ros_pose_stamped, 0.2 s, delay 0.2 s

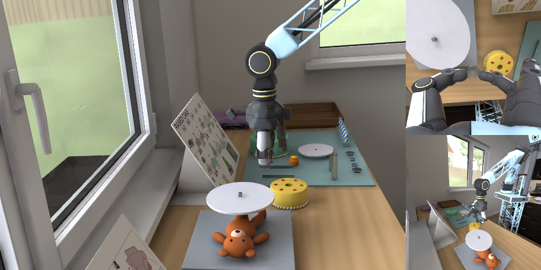R 665 446 954, 0 -1 -100, 24 -97 1, 22, tips 0 -25 158, 30 111 168, 0 21 160, -30 108 170. Camera 235 1447 1398, 51 -81 -31, -86 -51 -9
pose: {position: {x: 0.6649, y: 0.4464, z: 0.9536}, orientation: {x: 0.993, y: 0.120, z: -0.001, w: 0.005}}
gripper: {position: 0.0221}
thumb: {thumb_x: 0.0000, thumb_y: -0.0246, thumb_z: 0.1580}
index: {index_x: 0.0303, index_y: 0.1108, index_z: 0.1684}
middle: {middle_x: 0.0000, middle_y: 0.0208, middle_z: 0.1600}
ring: {ring_x: -0.0303, ring_y: 0.1084, ring_z: 0.1700}

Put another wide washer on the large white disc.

pose: {position: {x: 0.6950, y: 0.5379, z: 0.9596}, orientation: {x: 0.963, y: 0.270, z: 0.002, w: -0.004}}
gripper: {position: 0.0072}
thumb: {thumb_x: 0.0000, thumb_y: -0.0224, thumb_z: 0.1571}
index: {index_x: 0.0303, index_y: 0.1110, index_z: 0.1683}
middle: {middle_x: 0.0000, middle_y: 0.0162, middle_z: 0.1583}
ring: {ring_x: -0.0303, ring_y: 0.1108, ring_z: 0.1687}
